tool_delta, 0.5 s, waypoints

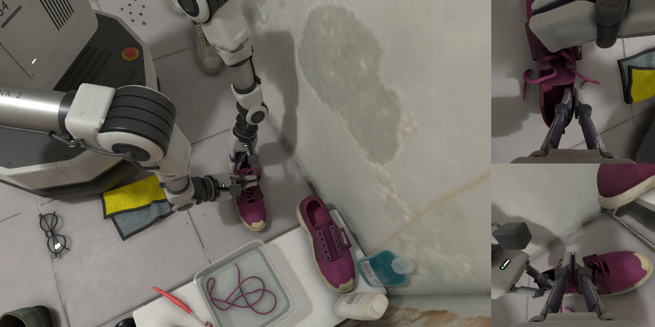R 58 825 309, 81 47 35, 14 42 -90, 3. L 15 881 381, -18 92 -35, -95 -25 -16, 3. Camera 947, 5 91 40, 100 -5 0

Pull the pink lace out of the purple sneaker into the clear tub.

R506501503500501500497 L498501503499499500497
